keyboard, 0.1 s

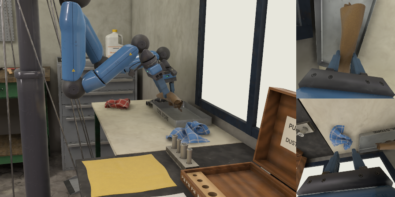R 70 276 1356, 45 88 13, -28 0 96, 40. L 116 372 1703, 16 99 5, -95 17 -27, 34. Base. Camera 1289, 0 23 97, 100 -1 0

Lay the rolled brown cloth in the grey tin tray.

L> x10 B 3 0 0.0
